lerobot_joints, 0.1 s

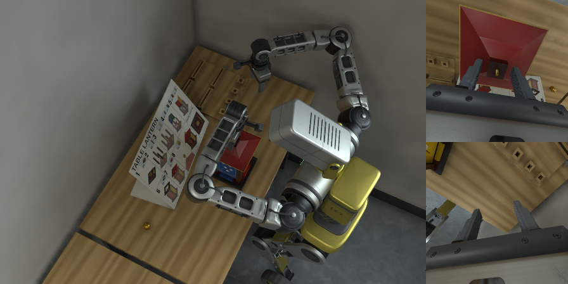R joints 114 47 -102 98 107 -93 -9, 451 -219 236, 0 0 -100, 86 -51 0, 60. L joints 105 24 -87 106 -74 96 92, 375 46 239, 0 0 -100, -16 99 0, 54. Torso joints 378. Base. Camera -67 761 1856, 28 -36 -89, -81 -59 -1
{"right_j1.pos": 113.6, "right_j2.pos": 46.8, "right_j3.pos": -102.4, "right_j4.pos": 98.0, "right_j5.pos": 106.6, "right_j6.pos": -93.1, "right_j7.pos": -9.3, "right_grip.pos": 55, "left_j1.pos": 104.9, "left_j2.pos": 24.3, "left_j3.pos": -86.5, "left_j4.pos": 105.9, "left_j5.pos": -74.2, "left_j6.pos": 95.5, "left_j7.pos": 91.8, "left_grip.pos": 49, "t1.pos": 378.0, "forward.pos": 0.0, "left.pos": 0.0, "turn_left.pos": 0.0}

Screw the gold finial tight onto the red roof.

{"right_j1.pos": 113.5, "right_j2.pos": 46.8, "right_j3.pos": -102.4, "right_j4.pos": 98.0, "right_j5.pos": 106.6, "right_j6.pos": -93.1, "right_j7.pos": -9.3, "right_grip.pos": 55, "left_j1.pos": 107.1, "left_j2.pos": 24.0, "left_j3.pos": -84.7, "left_j4.pos": 104.0, "left_j5.pos": -71.7, "left_j6.pos": 97.9, "left_j7.pos": 91.0, "left_grip.pos": 49, "t1.pos": 378.0, "forward.pos": 0.1, "left.pos": 0.0, "turn_left.pos": 0.0}
